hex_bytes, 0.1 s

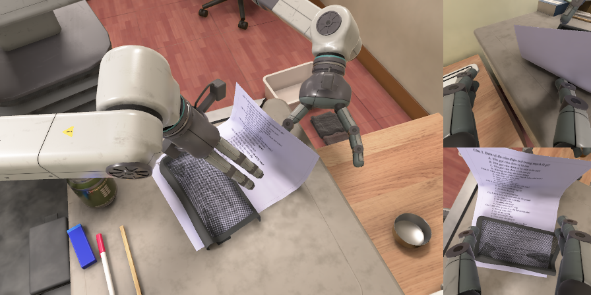R -34 469 351, 34 90 26, 70 -6 -71, 126, tips 0 -75 145, 12 74 147, -12 74 147. L 141 519 383, -20 53 -82, -95 8 29, 126, tips 0 75 145, 12 -74 147, -12 -74 147. Camera 571, -5 79 61, 100 7 0

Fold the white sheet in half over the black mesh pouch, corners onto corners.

7827BB7D380B8A37A9000800800800800800800800800800800800800800800800000800800800800800800800800800
